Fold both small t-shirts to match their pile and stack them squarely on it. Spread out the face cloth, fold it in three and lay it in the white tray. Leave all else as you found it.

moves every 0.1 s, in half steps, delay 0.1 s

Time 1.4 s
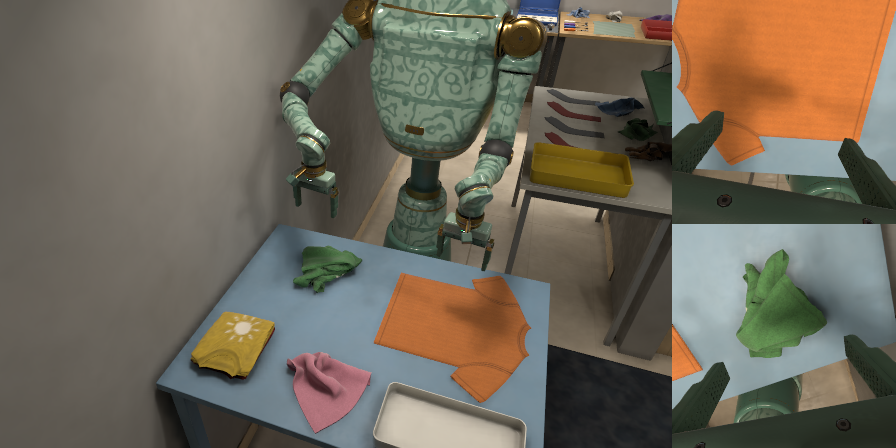C536 R486704551500600499412500548110e469645622 L583713503499600500413499549110e615669568

hold
B501504502
B502513508
B503525515
L507502496 B504536521
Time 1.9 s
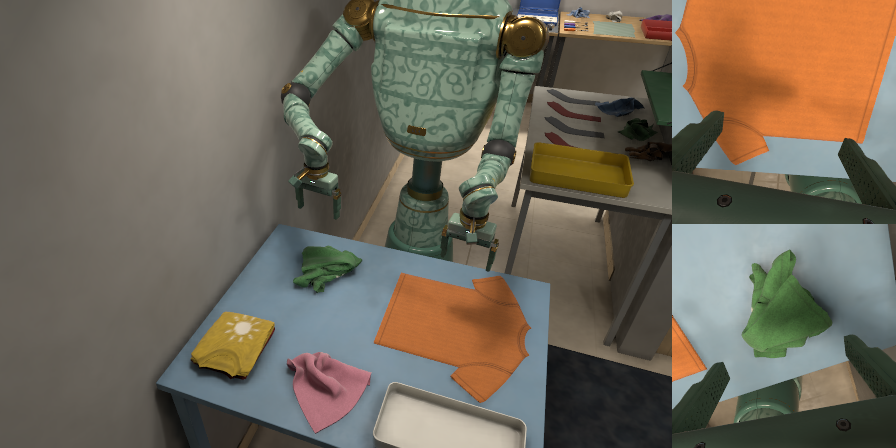C536 R490705548500600499411501546110e471645619 L587713502500600500412500547110e618669567

B505544525
B506548528
B506548528
B505543525
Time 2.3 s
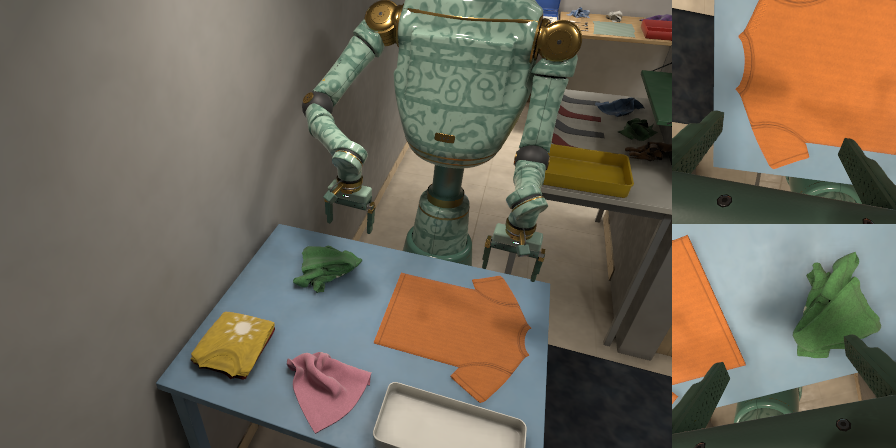C536 R517705527500600499408500538110e492645595 L618713490499600500408499539110e643669558

B504536521
B503526515
B502513507
hold
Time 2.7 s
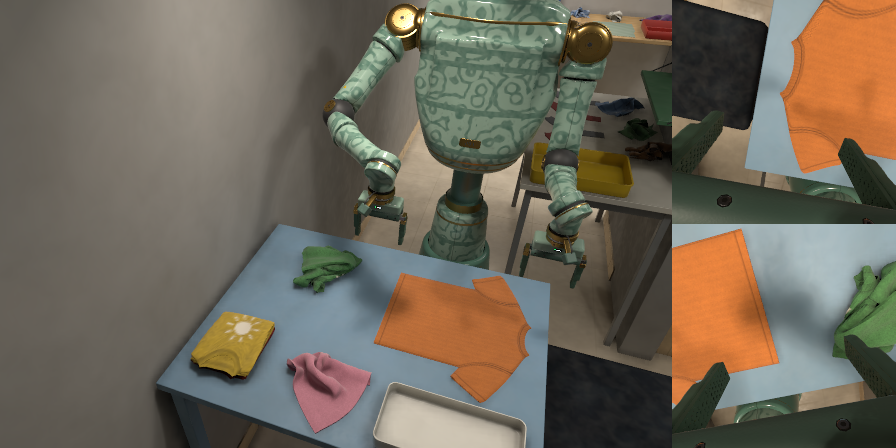C536 R532704518500600500406500534110e502645586 L634713485499600500406499535110e655669554

R493500504
hold
hold
hold
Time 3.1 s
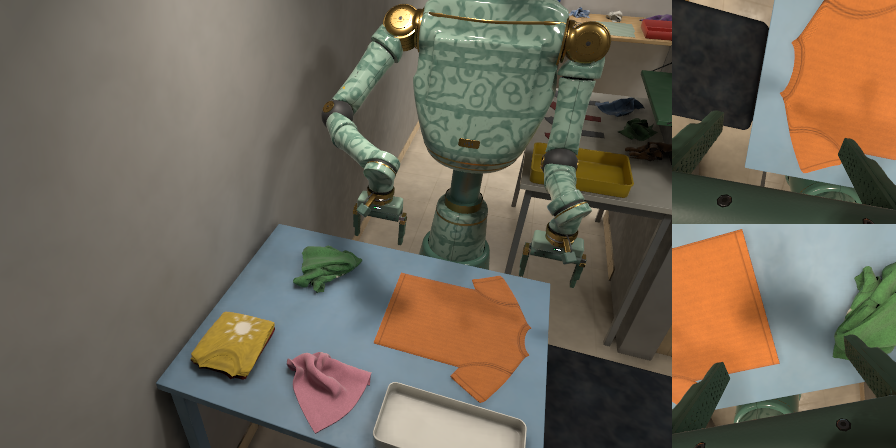C536 R531704518500600499406500534110e503645585 L634713485499600500406499535110e656669554

hold
hold
hold
hold
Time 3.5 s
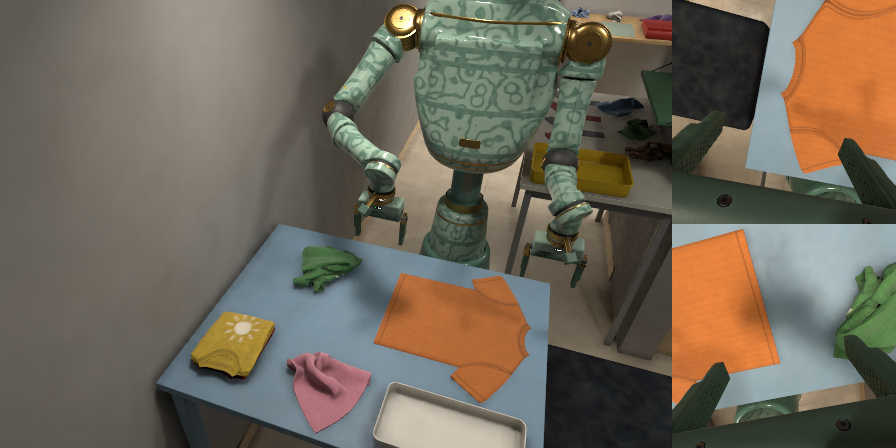C536 R531705518500600499406500534110e503645585 L633713485499600500406499535110e656669554

hold
R500504500 L500506500
R499518501e494512497 L499518501e500518500
R501534501e490526496 L501532501e499536501
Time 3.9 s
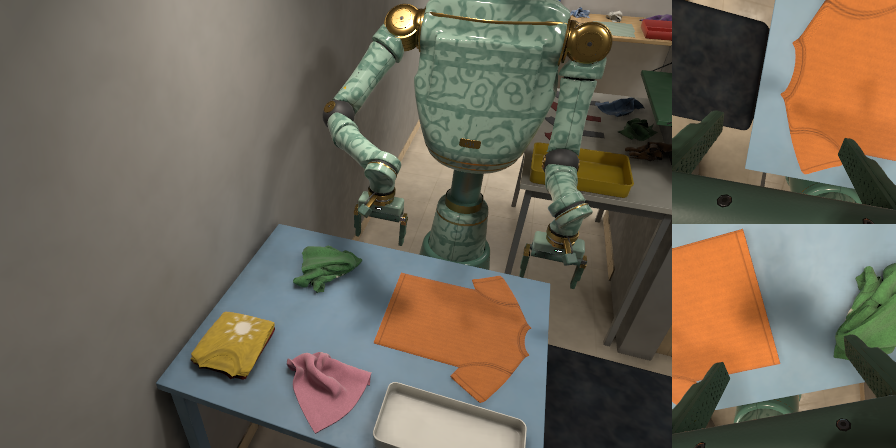C536 R531705518500600499406500534110e503645585 L634714485499600500406499535110e656669554

R500546500e493536496 L501546501e500544500
R499550499e497538497 L500550500e504542499
R500544500e496536499 L500544500e501540499
R501536501e494534497 L500538500e499540499
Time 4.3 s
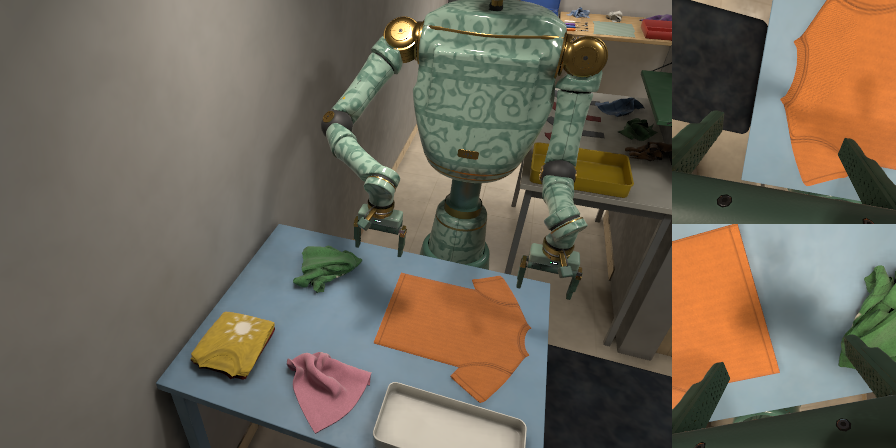C536 R531716518500600499406500534110e502652584 L634724485499600500406499535110e656677554

R500536503e494534497 L500538500e500540500
R500538500e494534497 L501538501e500540500
R500538500e493534496 L501536501e500540500
R500536500e493534496 L500536500e497542500
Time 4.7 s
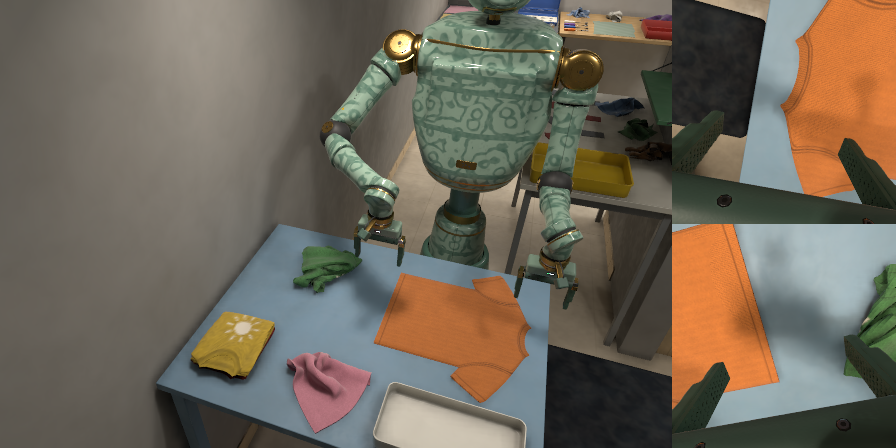C536 R531725518500600499406500534110e501660583 L634733485499600500406499535110e656686554

R500528500e490532496 L500528500e493542499
R500514500e490518496 L499514501e492530500
Re494502497 L500502500
L500498500
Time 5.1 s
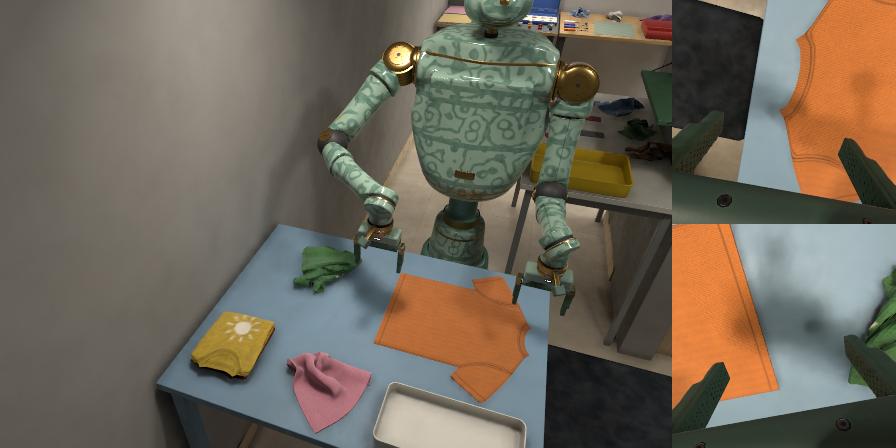C536 R531730518500600499406500534110e498666583 L634738485499600500406499535110e655695554

hold
hold
hold
R500498500 L500498500
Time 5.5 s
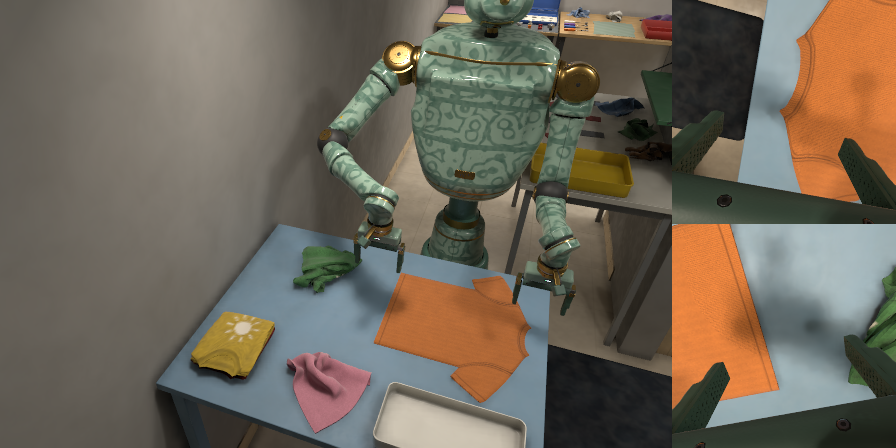C536 R531729518500600499406500534110e498666582 L634738485499600500406499535110e655694554

Re493506499 Le492512500
Re490514499 Le484524501
R500498500e489518497 Le479530501
R500496500e487518496 Le475530500
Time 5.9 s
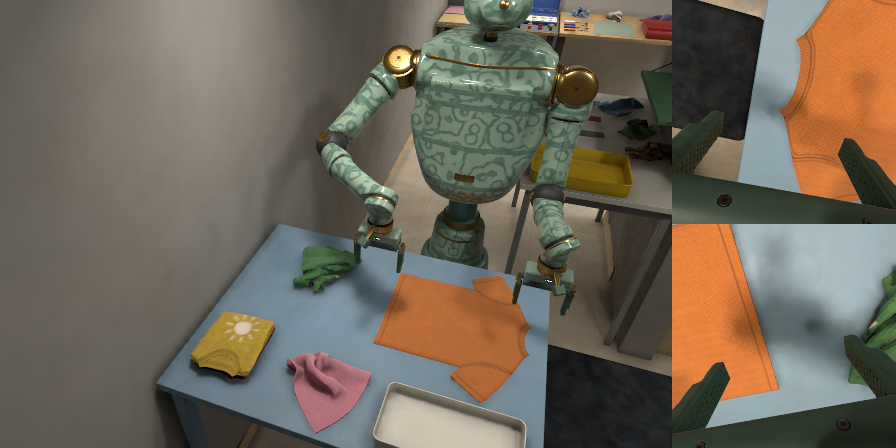C536 R531729518500600499406500534110e497668582 L634738485499600500406499535110e654697554

Re486520494 Le470532498
R500500500e487518493 Le470530498
Re490516493 L499500501e472524497
Re493512496 Le477518497
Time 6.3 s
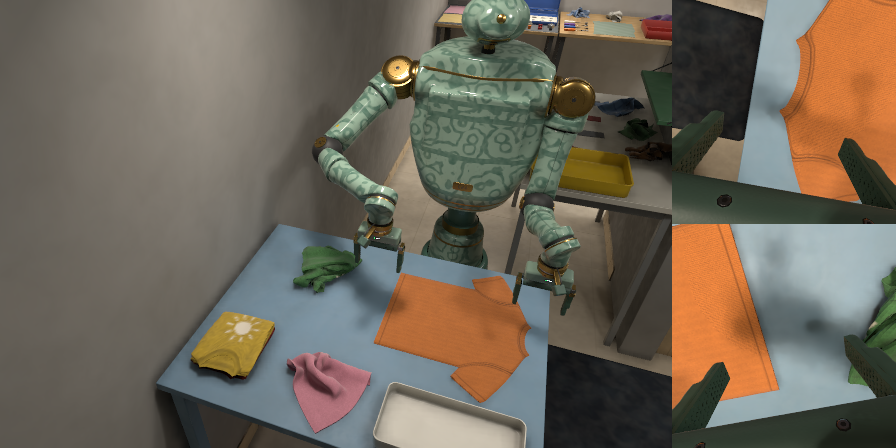C536 R531729518500600499406500534110e494672581 L634738485499600500406499535110e648704554

L501502501
R501500501
hold
hold
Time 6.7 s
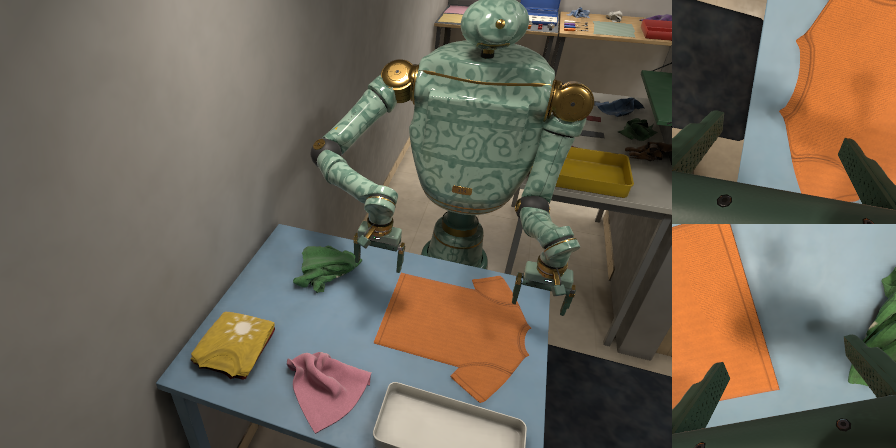C536 R531729518500600499406500534110e493673580 L634738485499600500406499535110e645706554

hold
hold
L500498500e533506490
Le565508481
Le579504475
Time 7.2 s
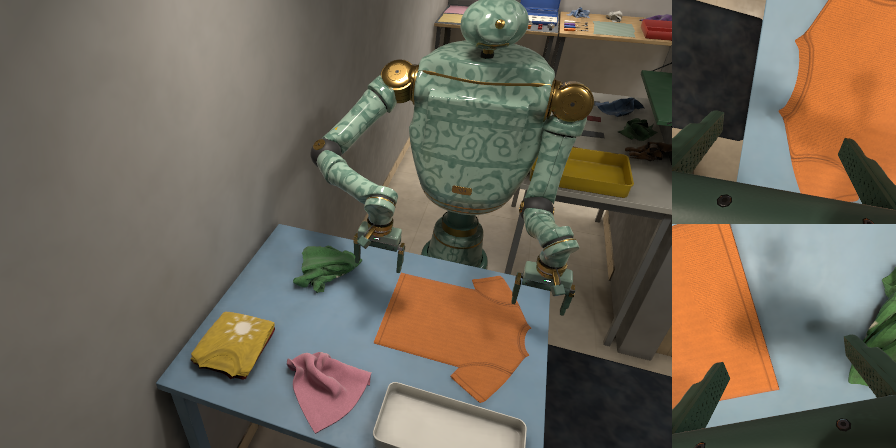C536 R531730518500600499406500534110e493673580 L633738485499600500406500535110e648707553

Le585496470
L500500500e592486462
Le594476455
Le591466453
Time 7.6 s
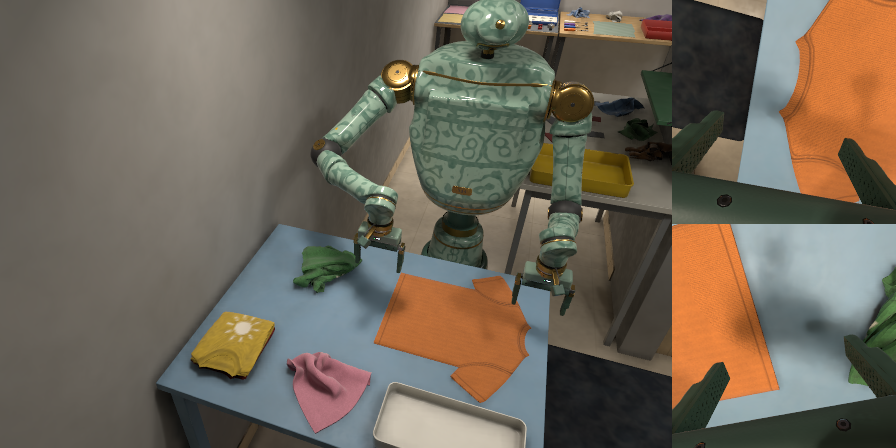C536 R531729518500600499406500534110e493673580 L633738485500600499406500535110e666706546

Le584458451
Le575450451
Le565444450
Le557440450
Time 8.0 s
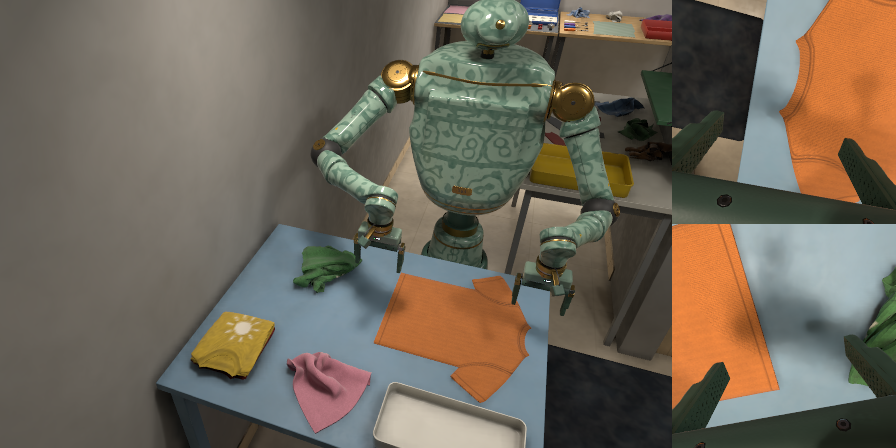C536 R531729518500600499406500534110e493673580 L633738485500600499406500535110e684697536

Le548436452
Le540436455
Le531436458
L501498501e520452469
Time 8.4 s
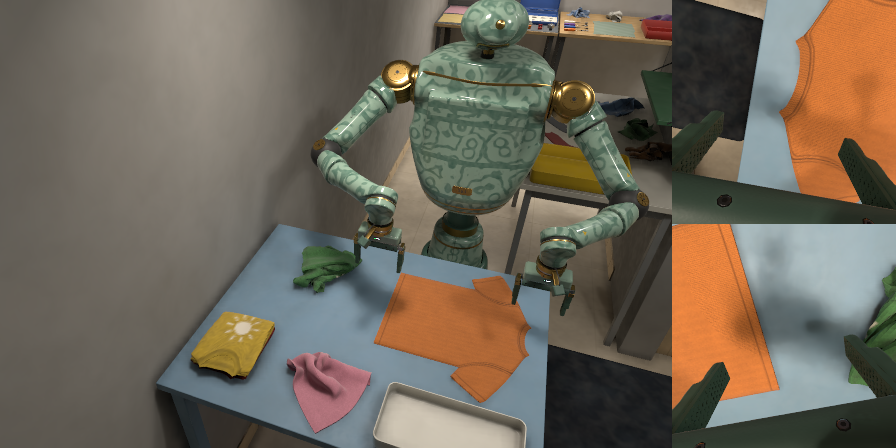C536 R531730518500600499406500534110e493673580 L634738485500600500406500535110e694684526

Le510478487
hold
hold
hold
hold
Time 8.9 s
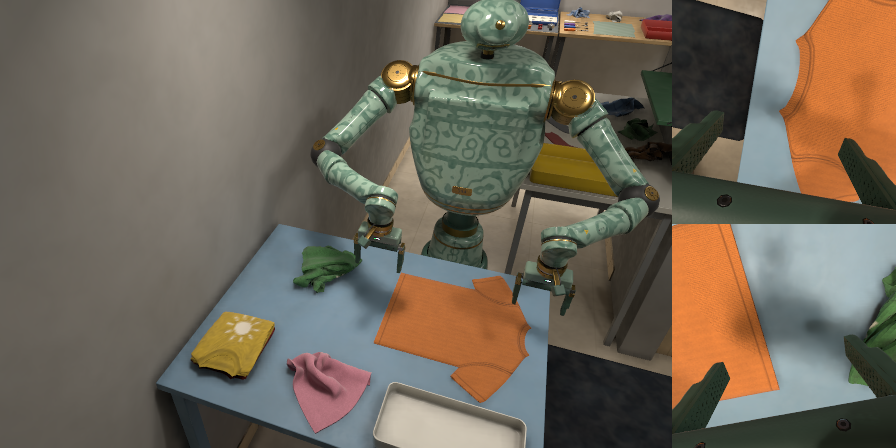C536 R531729518500600499406500534110e493674580 L634738485499600500406500535110e697677522

R500498500
Re494506497 L500498500e504506496
Re493510496 Le506510494
Re490512496 L500498500e507512493
R500496500e492510494 Le506512492
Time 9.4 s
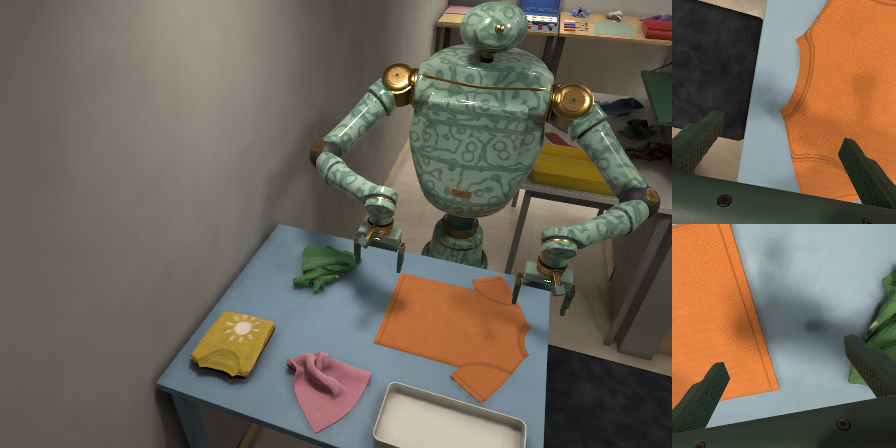C536 R531729518500600499406500534110e493675580 L634738485499600500406499535110e698679521

Re490514493 Le507516490
Re489514491 Le506518489
Re487516490 L500498500e507518487
R500498500e486516489 Le507518484
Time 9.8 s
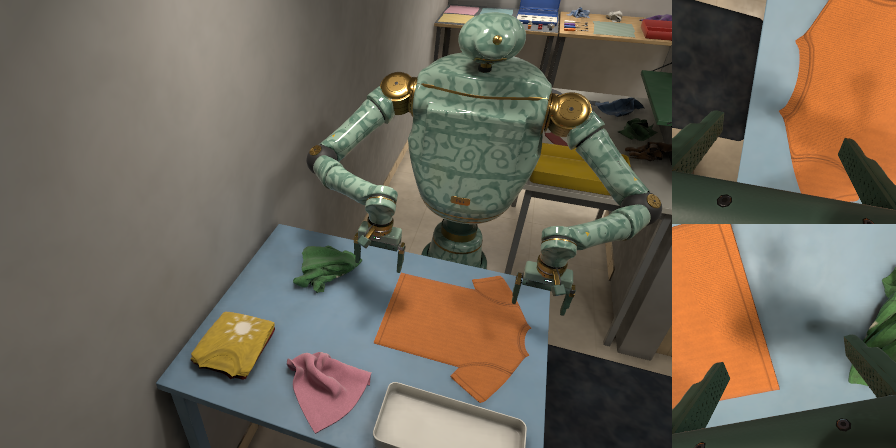C536 R531729518500600499406500534110e490678578 L634738485499600500406499535110e699682519

Re485516487 Le507520484
Re485516487 Le507520484
Re487516487 Le506520483
Re487516487 Le504520484
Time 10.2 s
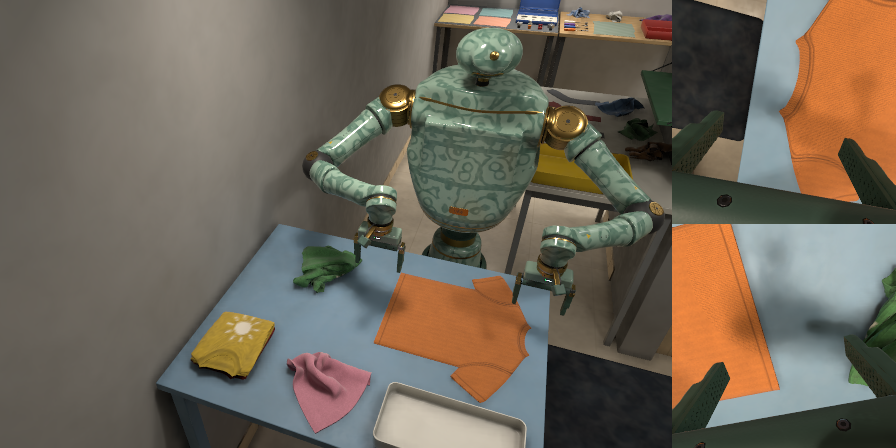C536 R531729518500600499406500534110e487681576 L634738485499600500406499535110e701686516

Re487514487 Le504518484
Re487512487 Le504518484
R501498499e487512487 Le503518483
Re489512486 Le503516483
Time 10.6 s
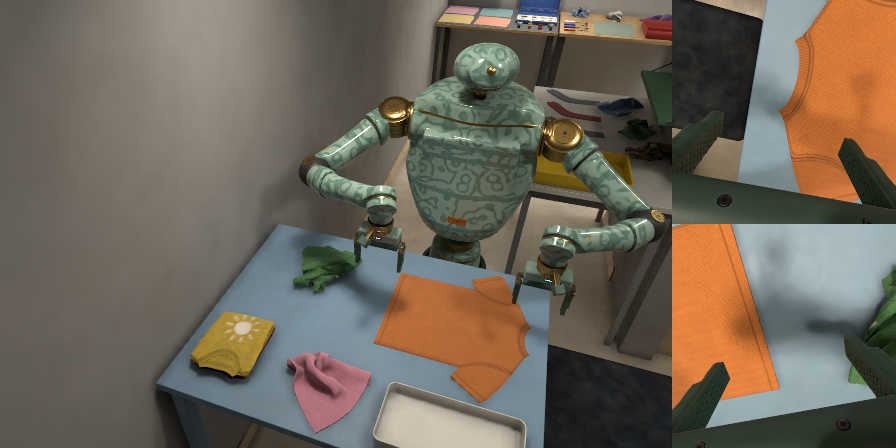C536 R531729518500600499406500534110e484685573 L634738485499600500406500535110e702691512

Re487512487 Le503516483
Re487512487 L499500501e503516483
Re487512487 Le503516483
Re487512487 Le503516483
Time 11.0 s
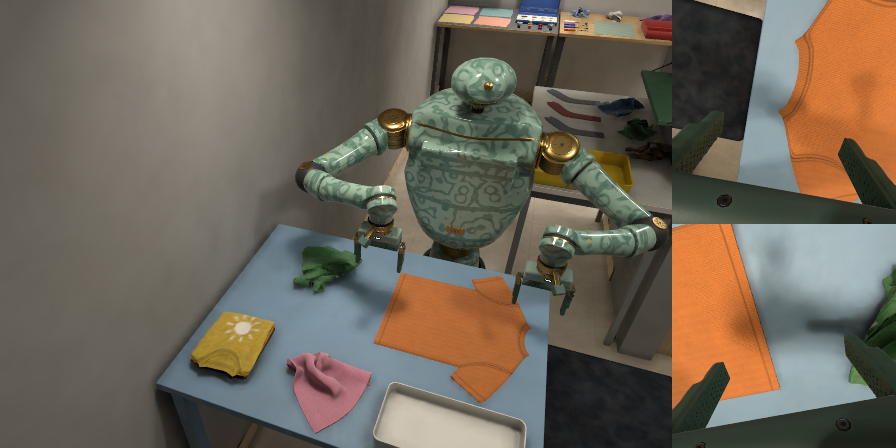C536 R531729518500600499406500534110e482687570 L634738485499600500406500535110e702694508

R500500500500500500500e489512486 Le502516484
Re490510490 L500500500e502514487
Re493506493 Le501510490
R501502501
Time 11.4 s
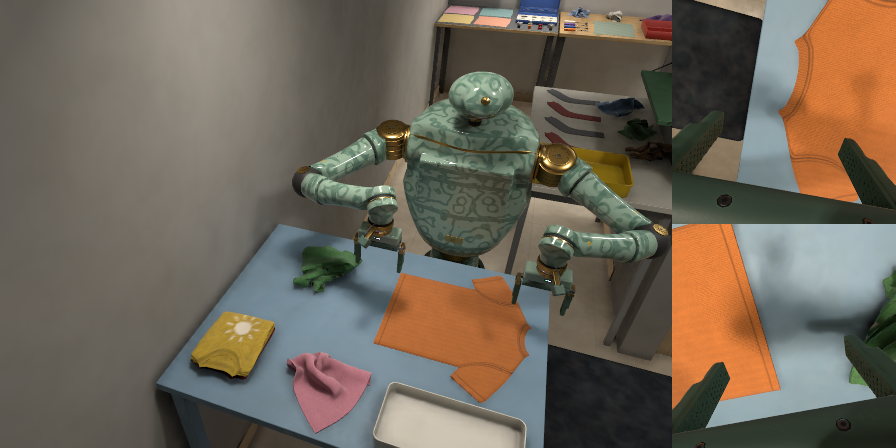C536 R531729518500600499406500534110e480690567 L634738485499600500406500535110e703698505

Re497504497 L500502503e501506496
hold
L500502500
hold
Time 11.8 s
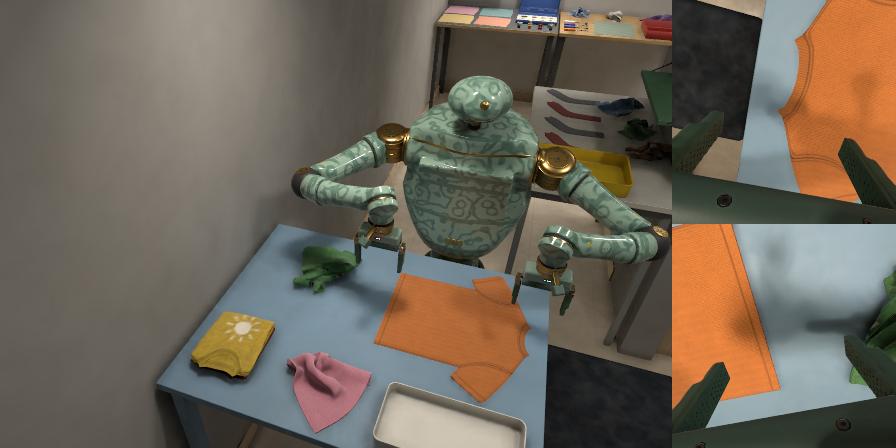C536 R531729518500600499406500534110e479690566 L634738485500600500406500535110e703699504

hold
B501500500
B504500500
B510500500
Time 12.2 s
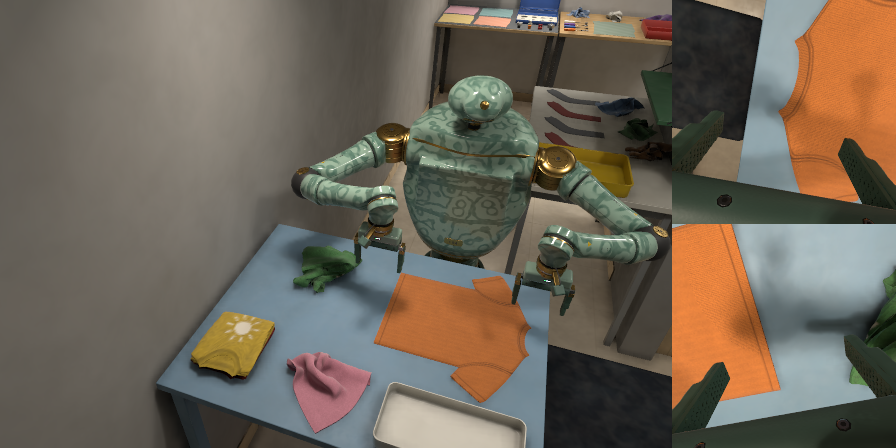C536 R531729517500600499406500534110e479690566 L634738485500600500406500535110e703699504

B514500500
B515500500
B513500500
B508500500
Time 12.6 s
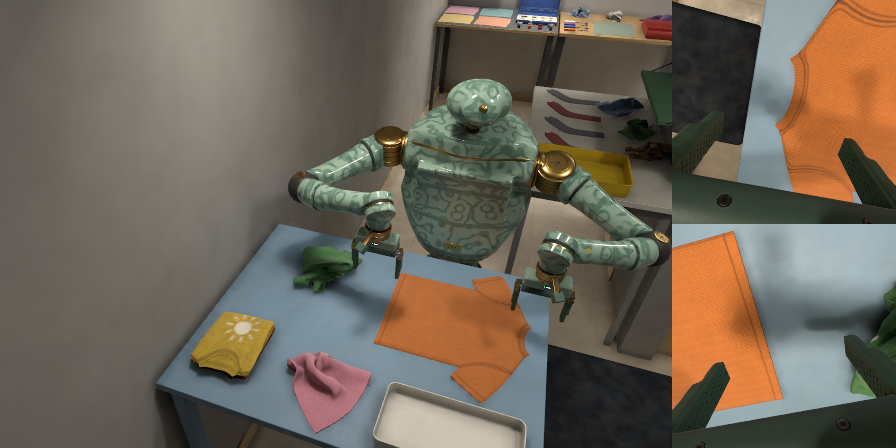C536 R529730512500600499406500534110e477690561 L631738479500600500406500535110e701699499

R500498503
hold
hold
hold
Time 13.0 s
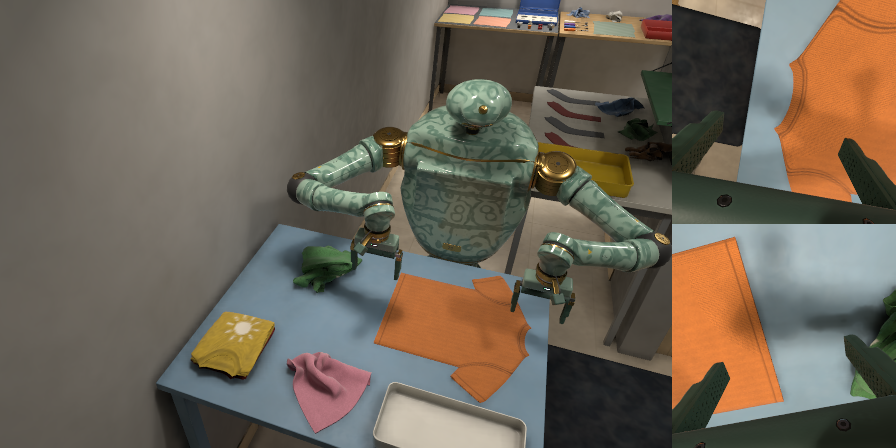C536 R528729511500600499406500534110e476690559 L631738478500600500406500535110e700699497

R500500500500498500500 L499500499500502500500
R501500499500496500500 L497500497500504500500
R501502496500494500500 L494500494500506500500
R500504494500492500495 L490502493500510500495
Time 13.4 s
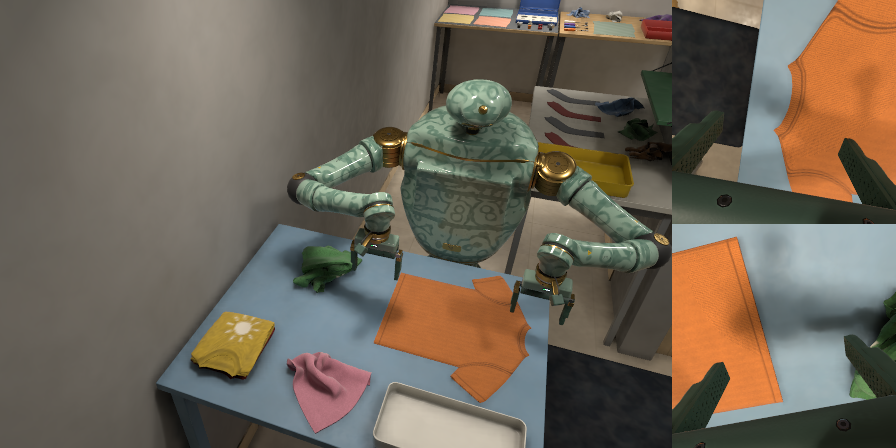C536 R529730510500600499405500532110e476690559 L631738478500600500407500537110e700699497

R500506492500488500500 L487504490500512500500
R501508490500484500496 L486504486500514500497
R502508487500482500500 L483504483500518500500
R502510487500480500496 L480506480500520500495
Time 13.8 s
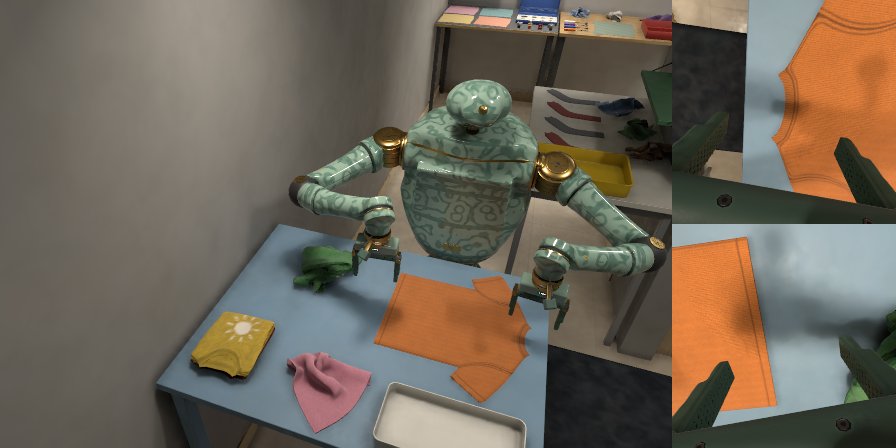C536 R529731508500600500402500520101e478693557 L627739474500600500412500548102e695701494

R500512486500478500500 L478506480499524501500
R500512483500476500495 L476508479499526501496
R502512482500474500500 L475508477500526500500
R502512482499472501494e516526490 L472508474499526499494
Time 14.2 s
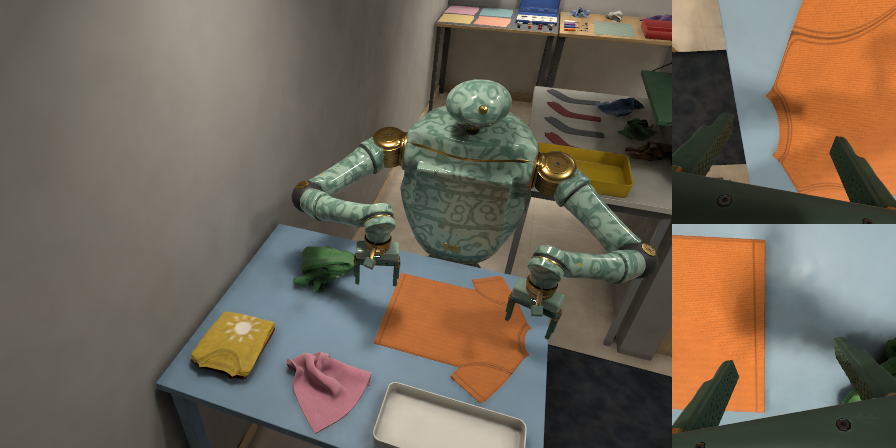C536 R529734504500600500400500504092e480696556 L623741470499600501422499562093e691703493

R502514482499470501500 L471508473497528500500
R503516480500470500494 L471508473499530501495e460526494
R502516479499468499500 L471510470500532500500
R500516477500468500494 L468510470500532500494
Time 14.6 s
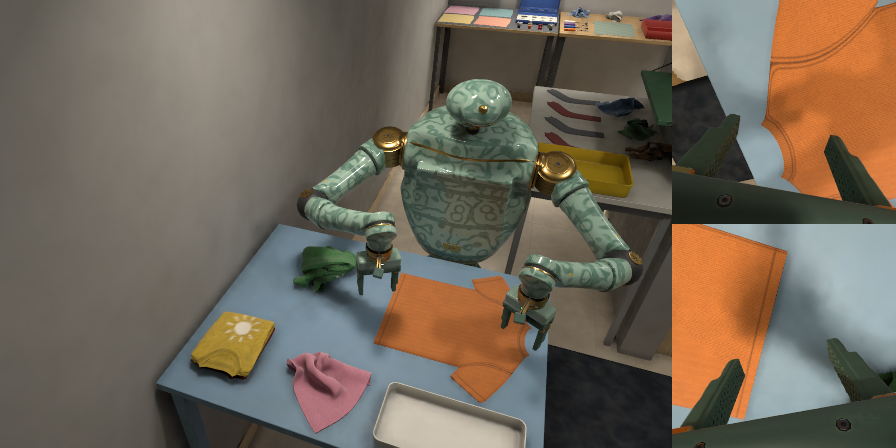C536 R529738499500600500403500478080e484702553 L615743462500600501440499580082e680709490

R500514477500468500500 L468508470499532501500
R502516479500468500494 L469508471499534501495
R503516477499466501500 L468510470497534500500
R503516477499466501494 L468510467497534500494e455506494
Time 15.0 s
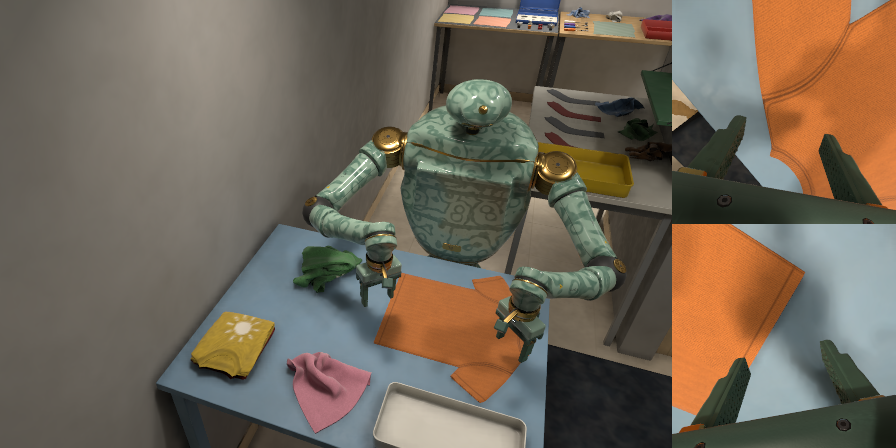C536 R530741494500600500410500457068e487706551 L609745456500600501460499592071e672711489

R502514479499468499500 L466508469500532500500
R502514479499468499495 L468508470499532501495
R502516479499468501500e518512490 L469508471497532500500
R502516479499470501495e514504489 L471508470497530500495
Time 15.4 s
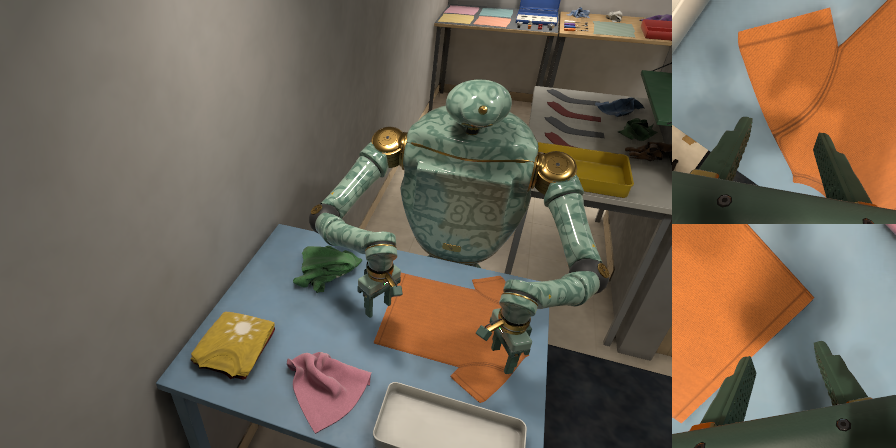C536 R530745489500600500426500433057e493711548 L601748448500600501487499599060e659713488

R500514480500472500500 L472506472499530501500
R502512482500472500495 L472508474499528501496
R502512482500472500500 L473506476497526500500
R503512483499474501497 L475506477497526500496
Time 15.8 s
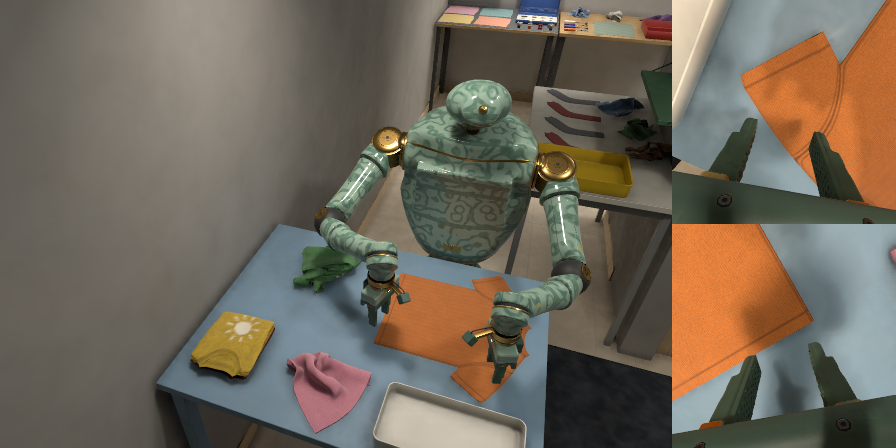C536 R530748485500600500440501420047e496712546 L596749443500600501507499600051e651713488

R502510484499478501500 L478504477499524501500
R502508487499480499497 L479504479499520501500
R500508489499482499500 L482502481497518500500
R501508490500484500500 L485502484497516500496
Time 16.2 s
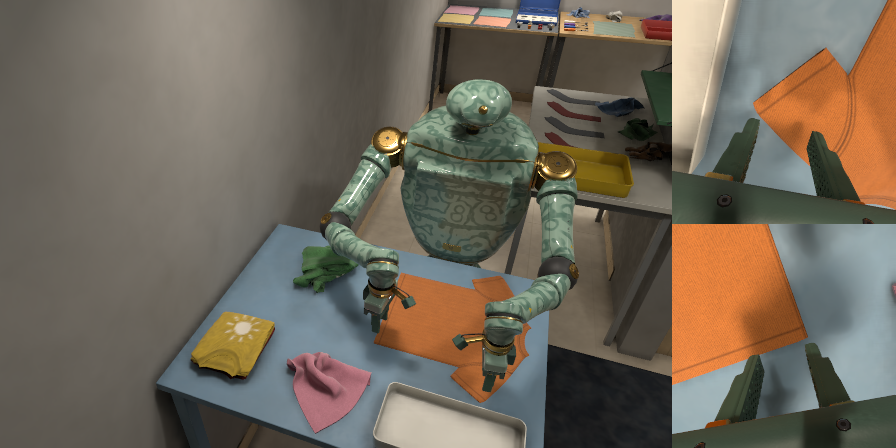C536 R531750481501600500457501410041e501715544 L590751438500600501526499597047e640710488

R501506490499486501500 L487502487499512501500
R501504493499490501497 L490502490499510501500
R501502496500494500500 L492500494499508501500
R501500499500496500500 L496498496
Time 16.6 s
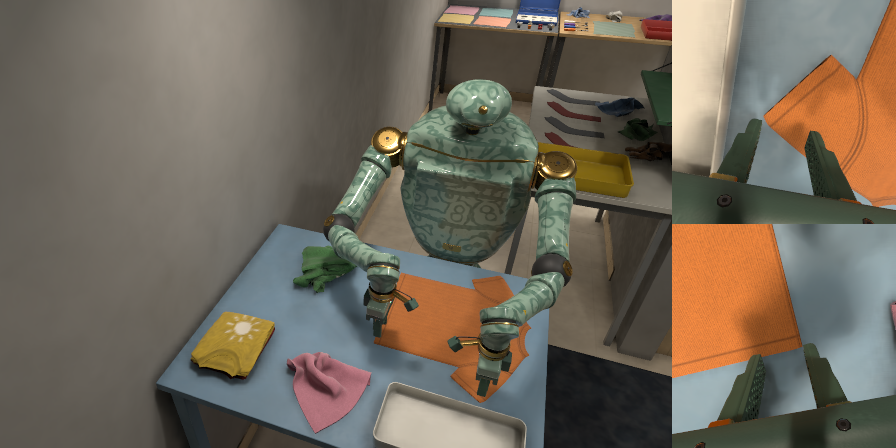C536 R531752479500600500464500407038e503716543 L588752436500600500533500594043e637708488

R500500500 L499498499500502500500
L500498500
hold
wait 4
R500496503
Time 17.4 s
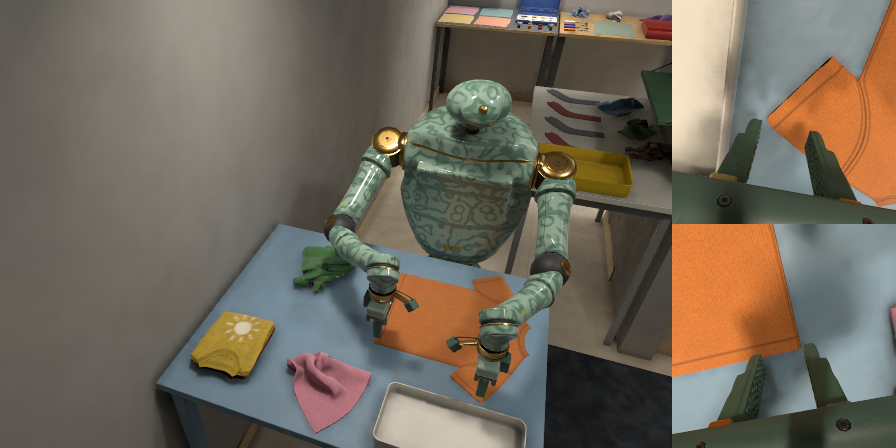C536 R531752479500600500465500406038e503716543 L587752435500600500535500594043e636708488

L501498501
hold
hold
R501504501 L501502501
R501508501 L501508501
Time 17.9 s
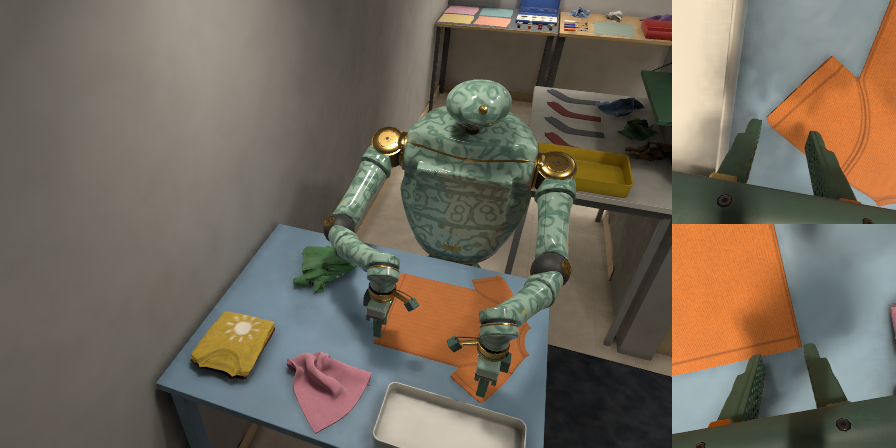C536 R531752479500600500465500406038e503716543 L588752435500600500535500594043e636708488

R501512501e511516503 L501514501
R503518500e513518504 L501516501
R503522500e510516504 L503520503
R503522500 L503522503
